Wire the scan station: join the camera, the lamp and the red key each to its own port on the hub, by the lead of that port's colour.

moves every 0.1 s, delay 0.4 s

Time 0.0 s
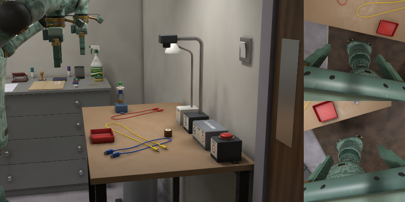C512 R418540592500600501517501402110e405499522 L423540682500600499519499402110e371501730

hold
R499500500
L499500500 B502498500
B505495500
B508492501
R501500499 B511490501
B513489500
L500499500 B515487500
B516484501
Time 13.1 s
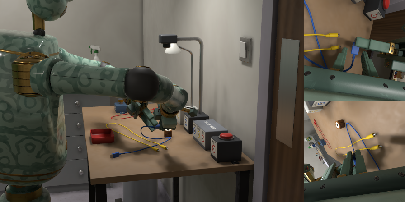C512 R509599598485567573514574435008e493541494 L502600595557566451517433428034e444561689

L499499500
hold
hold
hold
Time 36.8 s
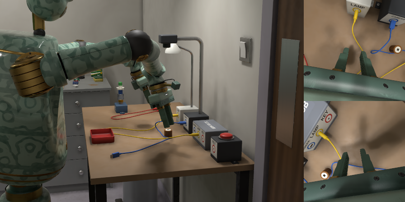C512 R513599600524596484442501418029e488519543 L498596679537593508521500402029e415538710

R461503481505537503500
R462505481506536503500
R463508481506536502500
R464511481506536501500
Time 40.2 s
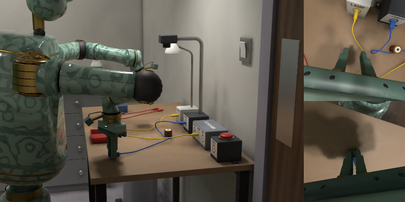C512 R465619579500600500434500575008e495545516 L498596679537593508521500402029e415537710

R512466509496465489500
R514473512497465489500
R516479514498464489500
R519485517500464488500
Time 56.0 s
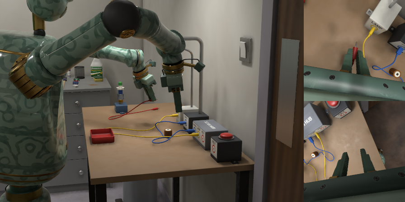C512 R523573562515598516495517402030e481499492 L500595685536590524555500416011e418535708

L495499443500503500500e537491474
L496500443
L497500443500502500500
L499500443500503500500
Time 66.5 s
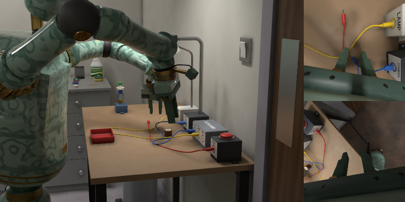C512 R516573529518598513471517406030e459500471 L502606672504596527599499488029e446534699

L495502511500496500500
L498500503
hold
L500499499500500500500
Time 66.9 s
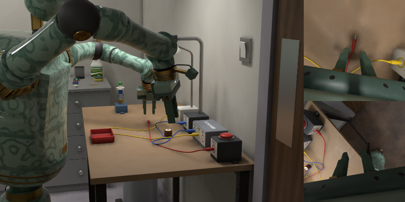C512 R516573529518598513471517406030e459500471 L494611690498597524599499511029e432538705

L500501500
L500508501
L501515503
L501519503500499500500
L501520502
L500517501
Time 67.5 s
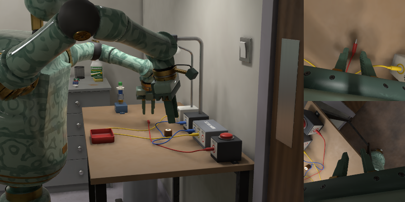C512 R516573529518598512471517406030e459500471 L494611691497597524599500512029e432538705

L500513500
L500507500
hold
L499500500500500500472
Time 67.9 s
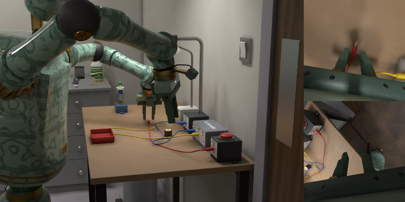C512 R516573529518598512471517406030e459500471 L495620692497597524599500513029e435540704

hold
hold
hold
hold
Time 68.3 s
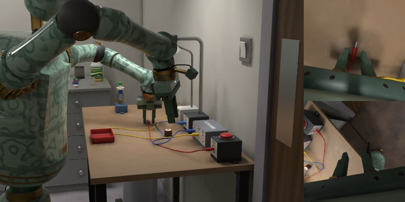C512 R516573529518598513471517406030e459499471 L495622692497597524599500513028e435540704

hold
L499486500500502500500
L498470498500505500500
L495458488500509500500
L492455477500513501500
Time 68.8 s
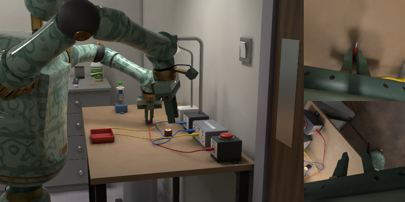C512 R516573529518598513471517406030e459500471 L495622692497597524599500513011e435540704

L490459465500517501500
L491468456500520501500e505490499
L497477449501521500500e518487494
L505484445501522500500
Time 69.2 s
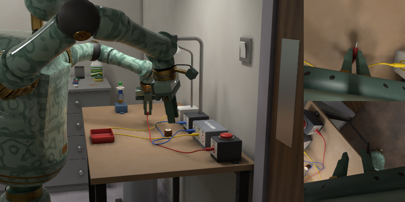C512 R516573529518598512471517406030e459500471 L493609689500597524600499503011e431538706

L512491444500522501500
L516496445500521501500
L519499445500520500500
L520500445499520500500
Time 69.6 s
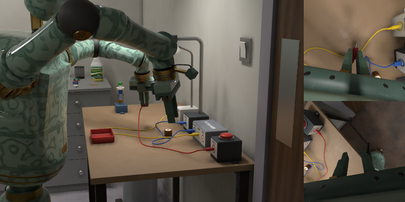C512 R516573529518598512471517406030e459499472 L491597669507597524596499474011e433534705

L520499445499520500500
L520500444499520500500
L520501444500520499500
L522502445500521499500
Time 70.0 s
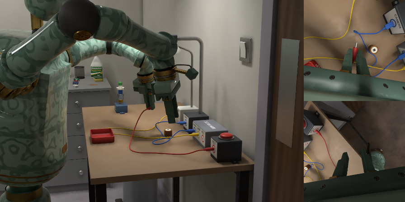C512 R516573529518598512471517406030e459499472 L498595646513597522584501445011e451530696

L526506449499521499500
L529512453499522500500
L534520460499522500500
L538526468499520499500
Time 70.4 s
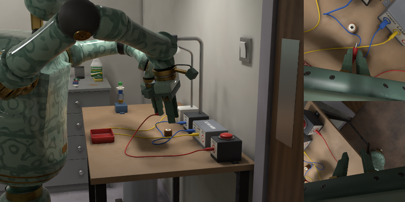C512 R516573529518598512471517406030e459499472 L509596619520597516561501421011e471529676

L537528478499517499500
L534527487500513499500
L528524495500509499500
L521519501499505499500
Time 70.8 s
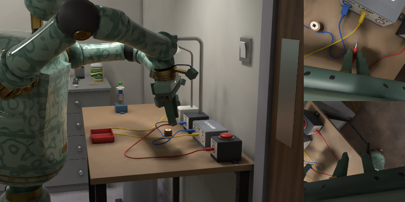C512 R516573529518598512471517406030e459499472 L523604602523597509534501406011e480538662

L512511502
L504504501
hold
hold
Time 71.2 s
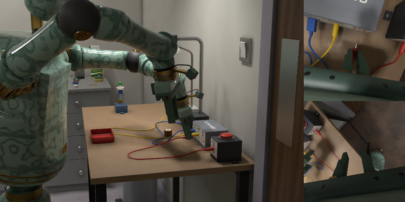C512 R516573529518598512471517406030e459499472 L534613599524597506521501402011e482545656

L504498502501500499500
L509497504
L511497503
L511498502
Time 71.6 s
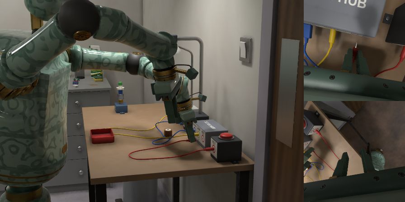C512 R516573529518598513471517406030e459499472 L536615599525597505520500402011e482547655

L511499503
L511499503
L513499503
L515499503
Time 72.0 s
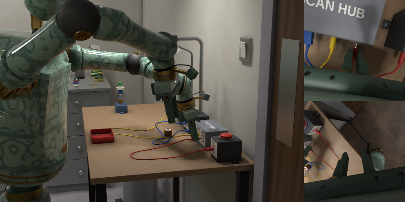C512 R516573529518598512471517406030e459499472 L540614600525597506520501402011e482547654

L514499503500500497500
hold
hold
L507499502
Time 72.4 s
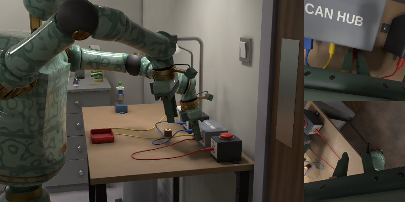C512 R516573529518597512472517406030e459499472 L543614601523597505520501402011e483548651

L504499501
L501499500
L499499500
hold
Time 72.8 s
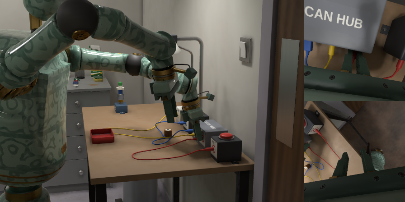C512 R516573529518597513472517406030e459499472 L543614601523597505520500402011e483548651

L499498499
hold
hold
L500498500
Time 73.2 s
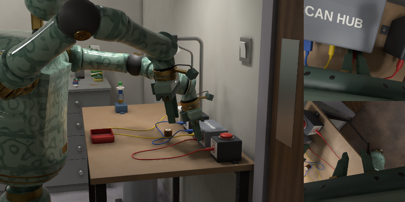C512 R516573529518598512471517406030e459499471 L543615601525597505520500402011e483548652

L501498500500500499518
hold
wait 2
L498499500
L490491498
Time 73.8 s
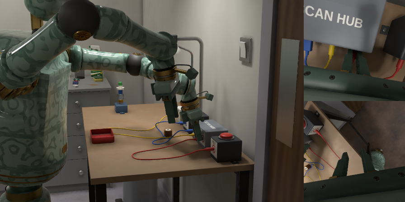C512 R516573529518598513471517406030e459499472 L543614601526596505520500402029e483548652

L480482496e499484510
L470474495
L463469493500500501540
L459468492501500501540
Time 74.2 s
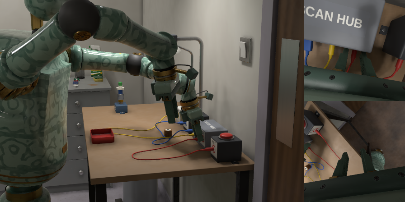C512 R516573529518598513471517406030e459499472 L542614601526596505520500402029e483548652

L459471492501500501524
L466477494
L474484496
L486492498
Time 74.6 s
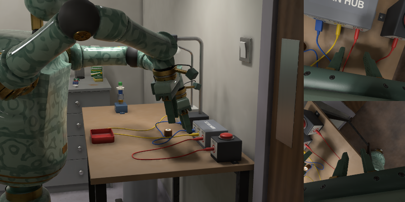C512 R516573529518598513471517406030e459499471 L529602598526596505520500402061e481540658

L495497499
hold
hold
hold
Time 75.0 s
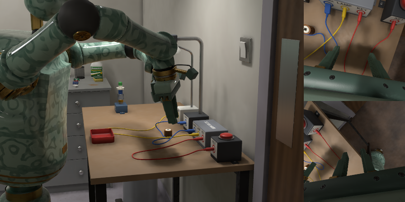C512 R516573529518598513471517406030e459499471 L516593596526596505520500402070e480531661

hold
hold
hold
hold
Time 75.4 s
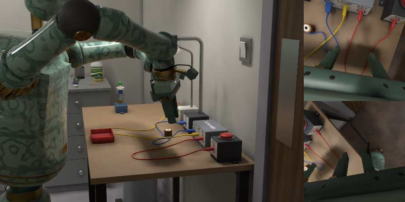C512 R516573529518598513471517406030e459499471 L516593595525597506520500402070e480531661

hold
hold
hold
hold
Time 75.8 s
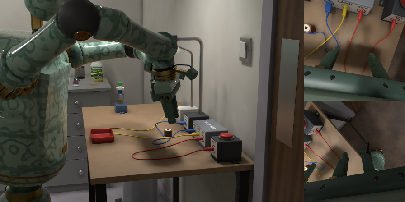C512 R516573529518598513471517406030e459499471 L516593595525597506520501402070e480531661

done
